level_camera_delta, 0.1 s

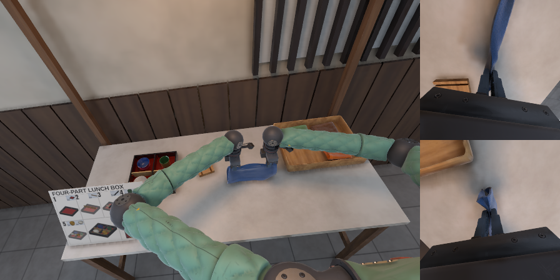R 196 953 670, 0 100 0, 6 0 -100, 8. L 25 952 662, 0 100 0, 6 0 -100, 6. Base. Camera 1878, -8 74 67, 99 10 0

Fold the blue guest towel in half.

R499478510500500500501 L500479508500500500501 B500500500
